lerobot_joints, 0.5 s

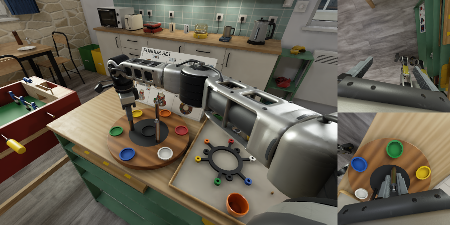R joints 83 16 -85 38 -97 86 -56, 615 -200 107, 0 0 -100, 98 -21 0, 17. L joints 117 78 -94 121 -73 107 -135, 330 330 286, 0 0 -100, 0 -100 0, 110. Torso joints 439. Base. Head -34 37. Camera 112 -49 505, 66 -45 -61, -56 -83 0
{"right_j1.pos": 82.7, "right_j2.pos": 16.3, "right_j3.pos": -84.8, "right_j4.pos": 37.9, "right_j5.pos": -96.8, "right_j6.pos": 86.2, "right_j7.pos": -56.4, "right_grip.pos": 16, "left_j1.pos": 117.1, "left_j2.pos": 78.3, "left_j3.pos": -93.7, "left_j4.pos": 120.8, "left_j5.pos": -73.2, "left_j6.pos": 106.5, "left_j7.pos": -135.1, "left_grip.pos": 100, "t1.pos": 438.6, "forward.pos": 0.0, "left.pos": 0.0, "turn_left.pos": 0.0, "pan.pos": -34.3, "tilt.pos": 37.3}

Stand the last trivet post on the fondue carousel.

{"right_j1.pos": 82.4, "right_j2.pos": 16.0, "right_j3.pos": -83.7, "right_j4.pos": 37.3, "right_j5.pos": -97.7, "right_j6.pos": 86.7, "right_j7.pos": 6.3, "right_grip.pos": 0, "left_j1.pos": 117.1, "left_j2.pos": 78.3, "left_j3.pos": -93.7, "left_j4.pos": 120.9, "left_j5.pos": -73.1, "left_j6.pos": 106.6, "left_j7.pos": -135.1, "left_grip.pos": 100, "t1.pos": 438.7, "forward.pos": -0.1, "left.pos": 0.0, "turn_left.pos": 0.0, "pan.pos": -34.3, "tilt.pos": 37.3}
